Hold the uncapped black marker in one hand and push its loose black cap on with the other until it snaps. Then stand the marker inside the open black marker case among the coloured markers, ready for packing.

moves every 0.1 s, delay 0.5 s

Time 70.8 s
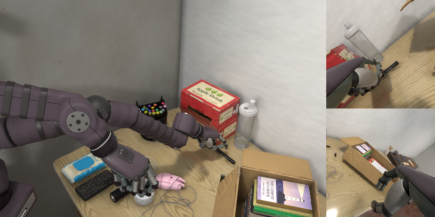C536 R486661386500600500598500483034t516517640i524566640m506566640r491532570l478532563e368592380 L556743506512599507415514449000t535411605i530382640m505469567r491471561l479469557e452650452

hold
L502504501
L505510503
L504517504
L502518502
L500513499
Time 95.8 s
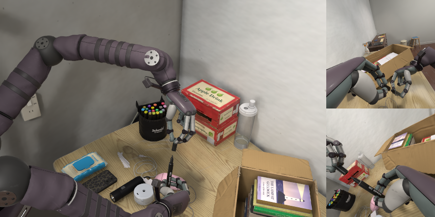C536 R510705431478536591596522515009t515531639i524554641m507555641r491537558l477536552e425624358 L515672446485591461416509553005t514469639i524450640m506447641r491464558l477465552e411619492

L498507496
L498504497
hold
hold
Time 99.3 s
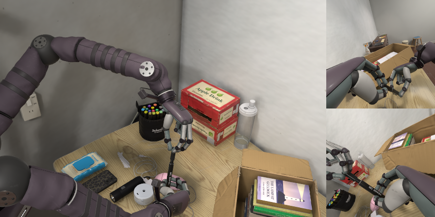C536 R510705431478536591596522515007t515531639i524554640m506554640r491537558l477535553e425624358 L513679443490591460415513552005t514469639i524451640m506447640r491464558l477465552e408619494

L496512494e502507504
L495513494
L495512494
Rt509528489i497485493l500501499 L496510495
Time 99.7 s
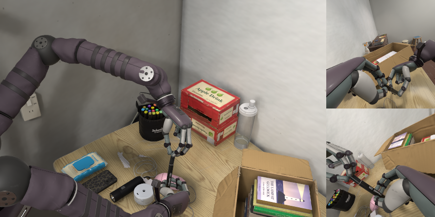C536 R510706430478536591596522514007t514532639i524554640m506554640r491537558l477535553e425624358 L513683441490591460415513552004t514468639i524451640m506447640r491464558l477465552e408619494

L497508496
hold
Rt510528489i497484493 L497504497
L497501498
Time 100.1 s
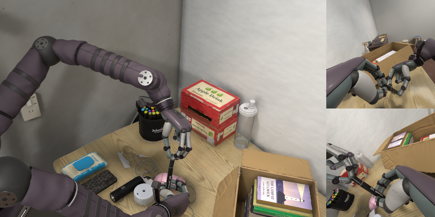C536 R510707430478537590596523514007t510532639i524554640m505554640r491537558l477535553e425625358 L512686440490591460415514551004t514468639i524452640m506447640r491464558l477465552e408621495

L498498500
L498496501i498507497m499516491
Rt510528489 L498497500
L498498499
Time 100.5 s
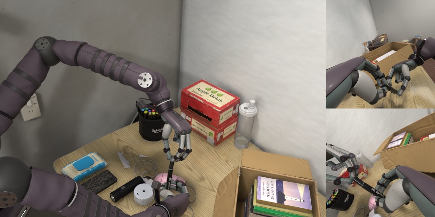C536 R510707429478537590596523514007t511532639i524554640m505554640r491537558l477536552e426625358 L513686440491591460415514551003t514468639i523452639m506447640r491464558l477465552e409621495

hold
hold
hold
Rt510528489 L498500499
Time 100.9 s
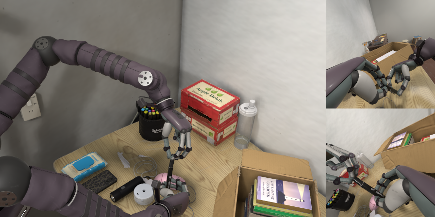C536 R510706430478536591596522514007t512532639i525554641m506554640r491537558l477536552e425624358 L513685441490591460415513552002t515468639i523453639m505447640r491464558l477465552e408620495

L499497500t500477492m501515492
L499495501
L499494501
Rt510529489i495483492 L499495501
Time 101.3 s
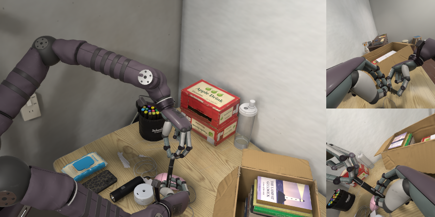C536 R510705430478536591596522515007t512531639i525554641m506554640r491537558l477536552e425624358 L513684441490591460415513552002t516467639i523453639m504447639r491464558l477465552e408620495

Lt499480493i499506498m500515492r500500499
Lt499485495i499503499m500513493
hold
Lt499484495
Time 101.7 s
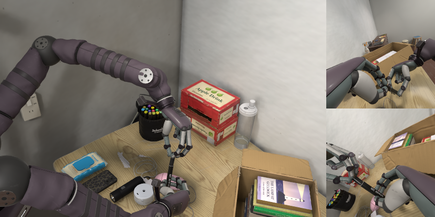C536 R510705431478536591596522515007t513531639i525554641m506554640r491537558l477536552e425624358 L513683441490591460415513552002t515467639i523453639m506447640r491464558l477465552e408620495

Rt510527490i497484493m500487493 L498499499t499485496m499511494
Rt510523492i498486494m500489495 Lt499488497i500502500m499511495
Rt509520493i498487494m500491495 Lt499489497i500501500m499510495
Rt508518494i498488495m499491496 Lt499490497i500501500
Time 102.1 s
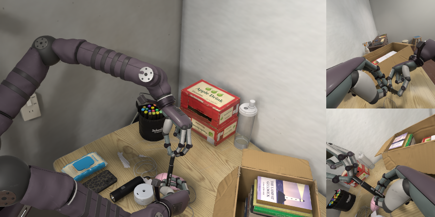C536 R510705431478536591596522515008t514531639i523554641m506554640r491537558l477536552e425624358 L513683442490591460415513552003t515468639i523453640m507446640r491464557l477465552e408620495

Rt507517495i498489496m499492497 Lt499491497i499500500m500510495
Rt507516495i498490496m499493497
Rt506515496
Rm499494497 Lm500509496
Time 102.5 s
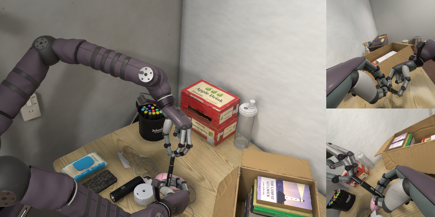C536 R510705431478536591596522515008t516531639i524554641m507554640r491537558l477536552e425624358 L513683442490591460415513552004t514468639i524453640m506446640r491464557l477465552e408620495

Rt505518494i497489495m499493496l500499501 Lt499491498i501499500
Rt505528490i496485493m499489494r500499500
Rt505530488i496484492m500488493
Rt505531488m500488494
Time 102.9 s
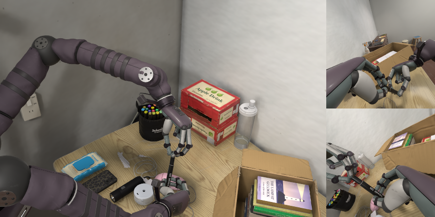C536 R510705431478536591596522515008t517530640i524554641m506553640r491537558l477536552e425624358 L513683442490591460415513552004t514469639i523452640m506446640r491464557l477465552e408620495

Li499501500
Rt505530488r500501500l500501499
hold
hold
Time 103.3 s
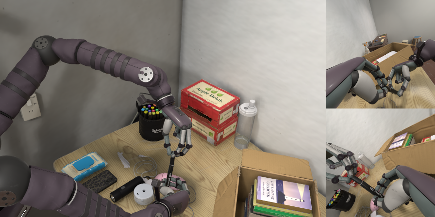C536 R510705431478536591596522515008t517530640i523553640m506553640r491536558l477535553e425624358 L513683442490591460415513552005t514469640i524451640m507446640r491464557l477465552e408620495

L498503497t501484495i499504498m499512494r500500501l500500501
L497506496t502479493i499506497m499514493
L497510495t502478492i499506497
L496511494t502476491i499506497m499516492
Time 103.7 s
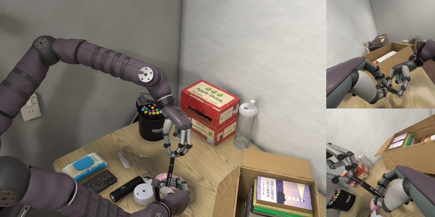C536 R510705431478536591596522515007t517531640i523553640m506553640r491537558l477536552e425624358 L513683442490591460415513552005t514469640i523452641m507446640r491464557l477465552e408620495

R499496500501500500500 L496512494t502476491l500500499
L496513493i498505498
L496513493m499517491
L495513493
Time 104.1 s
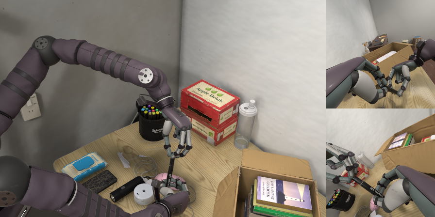C536 R510706430478536591596522515007t516531640i522553640m506553640r491537558l477536552e425624358 L513684441490591460415513552003t514468639i523453640m506446640r491464558l477465552e408620495

R500490504 L495512494
Rt504530488i499485493m500487493 L495511494t503477491i498509495m500514494
L495510495
hold
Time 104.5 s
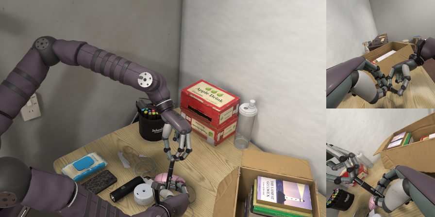C536 R510707429478536590596523514007t515531640i522553640m506553640r491537558l477536552e426625358 L513687440491591460415514551002t514467639i523454639m506446640r491464558l477465552e409621495

hold
hold
hold
L498500499
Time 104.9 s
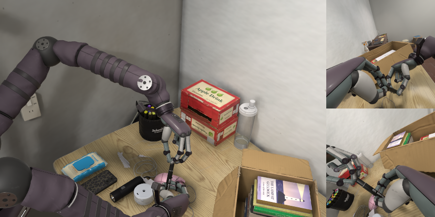C536 R510706430478536591596523514007t513531639i524553640m507553640r491537558l477536552e426625358 L512689439490591460415514551001t515467639i524455639m507446640r491464558l477465552e409621495

L499497500i497507497
Rt507529489 L499494502
L499492502
hold
L499496500t502480493i498507497m499514494r500500499
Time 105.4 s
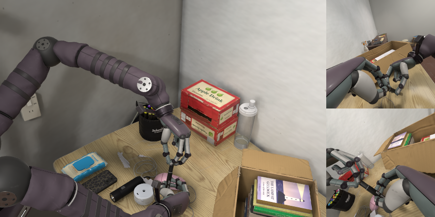C536 R510706430478536591596523514006t512531639i525553640m507553640r491537558l477536552e425624358 L512689439490591460415513551001t515467639i524455639m507446640r491464558l477465552e409621495

Lt502485495i499505498m499512495
hold
hold
Rt505525491i496487495m498490495 L499500499t501485496i499504498m499511495
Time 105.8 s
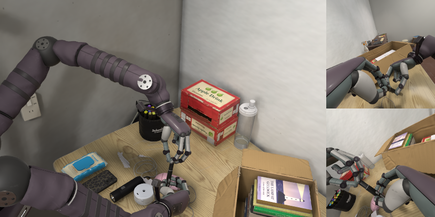C536 R510705431478535591596522515006t514531639i525553640m507553639r491537558l477536552e425624358 L512687440490591460415513552002t515467639i523454639m507445640r491464558l477465552e409620495

Rt504518494i497490496m499493497 L499501499t501487496i499503498m499510495
Rt501506499i499497499m500497499 Lt500489497i499502499m499509496
Rt500499500i501501500m501501500 Lt500491497
Rt500498500i500503500m500503500 Li499501499m500508496
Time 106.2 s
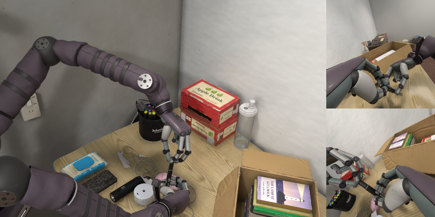C536 R510705431478535591596522515006t514531639i525553640m507553639r491537558l477536552e425624358 L512687440490591460415513552002t515467639i523454640m506446640r491464557l477465552e409620495

Rt500496499i500504499m500504499 Lt500492498m500508497
Rt501484499i500514499m500514499r500498505l501498504
Rt501481500i499516500m499517501r500496508l500498505 Lm500507497
Rt501487500m499513501r500496508l500498505
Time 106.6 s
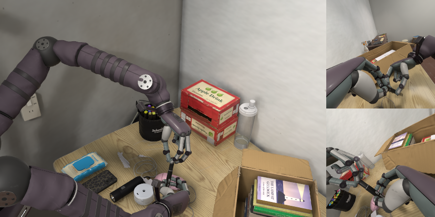C536 R510705430478535591596522515010t514529640i525555641m508554640r491537558l477536552e425624358 L512688440490591460415513552002t515467639i523454640m505446640r491464557l477465552e409621495

Rt500496500i499504500r500498506l500499506
Rr500499504l501498505 Li500501500
Rr500500503l501498504
Rl500499502 Lt499492498
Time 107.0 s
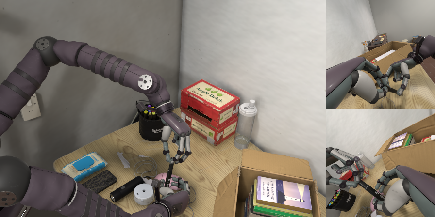C536 R510705430478535591596522515037t515516639i525568640m507567640r491534562l477534555e425624358 L512688440490591460415513552003t515468639i523453639m505446641r491464557l477465552e409621495

hold
R499498498l500500501
R500497494
R502494485
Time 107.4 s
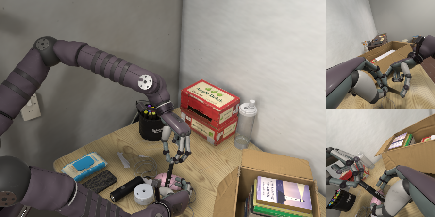C536 R510705430478535591596522515046t515512639i524572640m507573640r491532569l478532561e425624358 L512688440490591460415513552003t515468639i523453640m506446641r491464557l477465552e409621495

R504490476
R506487469
R506487469
R505490477
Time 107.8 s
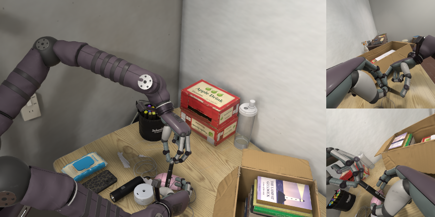C536 R510705430478535591596522515046t515512639i524572640m507573640r491532570l478532563e425624358 L512688440490591460415513552003t515468639i523453640m506446641r491464557l477465552e409621495

L499499499
hold
hold
hold
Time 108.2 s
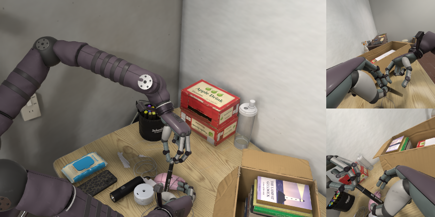C536 R512701421478535591596522515046t515512639i524572640m507573640r491532570l478532563e426622352 L512688440490591460415513552003t515468639i523453640m506446641r491464557l477465552e409621495

L495499511501497500500
L492498524503495500500
L489494540505491500500
L487490549506488500500
L486487554507486500500e472478497
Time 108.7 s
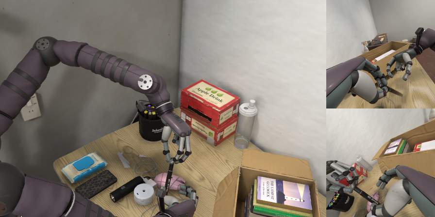C536 R513700418478535591596522515046t515512639i524572640m507573640r491532570l478532563e426622350 L512688440490591460415513552003t515468639i523453640m506446641r491464557l477465552e409621495

L486485556508485501500e473478494
L486484556508486501500m500508496
L486484556508486501500t499491497
L486485556508486501500
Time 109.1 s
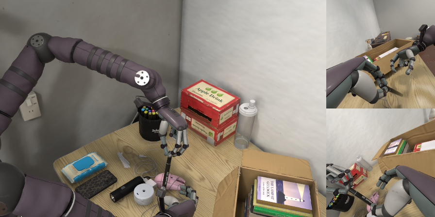C536 R513700418478535591596522515046t515512639i524572640m507573640r491532570l478532563e426622350 L509687452494593464411511544003t515468639i523453640m506446641r491464557l477465552e402616495

L486485556508485501500
L486484556508485500500
L486484555508485500500
L486484555508485500500
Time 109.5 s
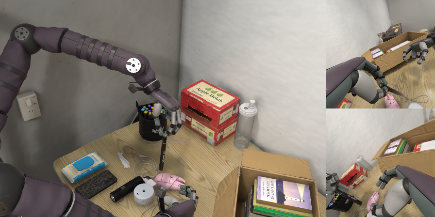C536 R513700418478535591596522515046t515512639i524572640m507573640r491532570l478532563e426622350 L505682472499596472404507528003t515468639i523453640m506446640r491464557l477465552e393608492

L487485555508485501500
L487485556508485501500
L488486556508485501500e498497498
L489486556508485501500
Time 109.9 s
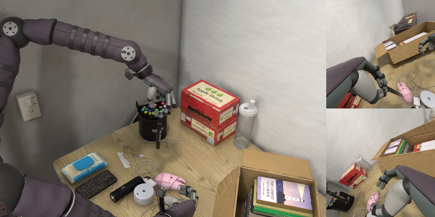C536 R513700418478535591596522515046t515512639i524572640m507573640r491532570l478532563e426622350 L501677493503598481401505510003t515468639i523453640m506446640r491464557l477465552e387601487

L489488556508485500500
L491491557509484500500
L495495555509484500500t498489497i499502499m500510495
L504505543508486501500i499503499
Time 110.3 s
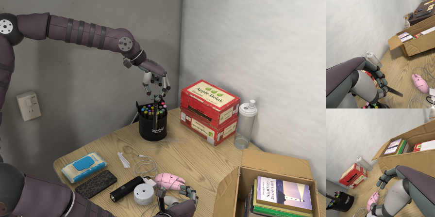C536 R513700418478535591596522515046t515512639i524572640m507573640r491532570l478532563e426622350 L497672514504600491400503492003t515468639i523453640m506446640r491464557l477465552e385598484

L510514528506489500500
L510513513504494500500t499489497
L505507504i500501499
Lt499490498m500509496
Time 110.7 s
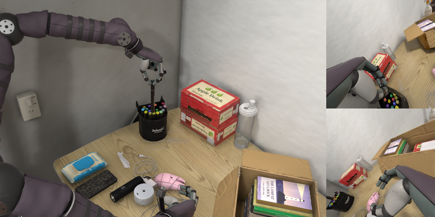C536 R513700418478535591596522515046t515512639i524572640m507573640r491532570l478532563e426622350 L494669535504600501404504473003t515468639i523453640m506446640r491464557l477465552e387598485

Lt499492498i500499500m500507497
hold
hold
hold
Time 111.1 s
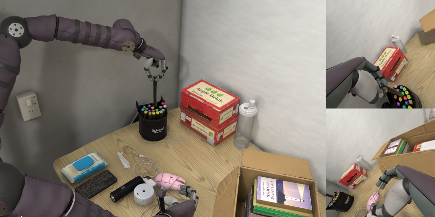C536 R513700418478535591596522515046t515512639i524572640m507573640r491532570l478532563e426622350 L497673543503600507407506464003t514468639i523454640m506446640r491464557l477465552e391601487

L500499503501499500500
L501500506
L502501509
L501502509
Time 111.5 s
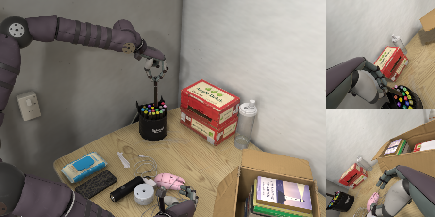C536 R513700418478535591596522515046t515512639i524572640m507573640r491532570l478532563e426622350 L497674543503600507407506464004t514468640i523453640m506446641r491464557l477465552e391601486

L500504507501500500500
L499507503
L499508500
L499508499
L499509499
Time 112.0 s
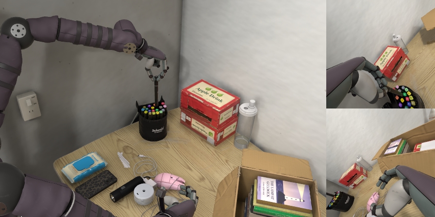C536 R513700418478535591596522515046t515512639i524572640m507573640r491532570l478532563e426622350 L498674546503600508407506464004t514468640i523453640m506446641r491464557l477465552e392603488

L499511498
L499508499
hold
hold
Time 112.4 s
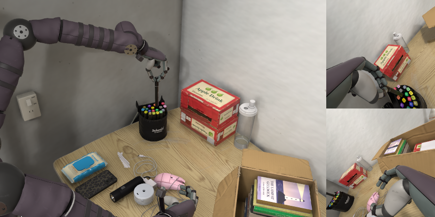C536 R513700418478535591596522515046t515512639i524572640m507573640r491532570l478532563e426622350 L498677547503600509407506464004t514468640i523453640m506446641r491464557l477465552e393604489

L498499499
hold
L498500499e499504504
L499507499
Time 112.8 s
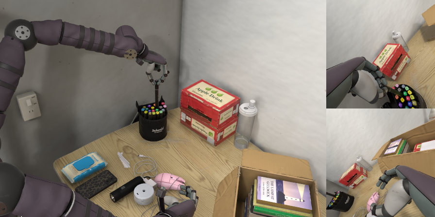C536 R513700418478535591596522515046t515512639i524572640m507573640r491532570l478532563e426622350 L498681547503600509407506464004t514468640i523453640m506446641r491464557l477465552e393604489

L499516499
L499527499
L499533499
L499538499
L498539499500500500500t500492497m500508496
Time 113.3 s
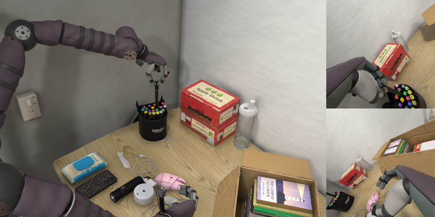C536 R513700418478535591596522515046t515512639i524572640m507573640r491532570l478532563e426622350 L498681547503600509407506464004t514468640i523453640m506446641r491464557l477465552e393605490

L498537499
L499533499
L499526499
L499520499
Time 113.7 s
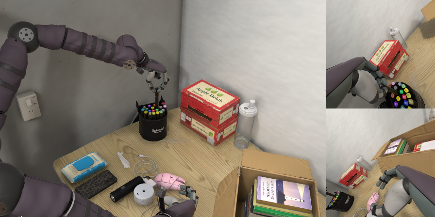C536 R513700418478535591596522515046t515512639i524572640m507573640r491532570l478532563e426622350 L498693547503600509407506464004t514468640i523453640m506446641r491464557l477465552e395608491

L498512499
L499507499
hold
hold
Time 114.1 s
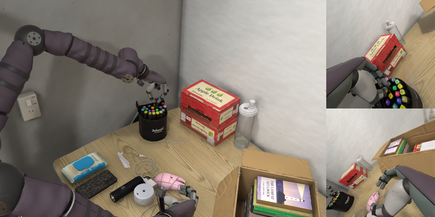C536 R513700418478535591596522515046t515512639i524572640m507573640r491532570l478532563e426622350 L498706547502600509407505464004t515469639i523453640m506446640r491464557l477465552e399611493

hold
hold
Lt500496499m500504498
Lt499500500m500501500
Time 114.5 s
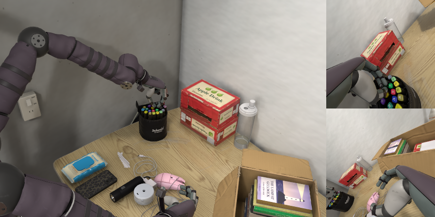C536 R513700418478535591596522515046t515512639i524572640m507573640r491532570l478532563e426622350 L498709547503600509407506464004t515469639i523453640m506446640r491464557l477465552e400612493

Lt500502500i500498500m500498500
Lt500504500i500495500m500496500
Lt500506500i501489501m500493500r500502503l500501503
Li500489501r500502506l501503506
Li500493501m500499500r500502506l501503508
Lr500501507l501502507
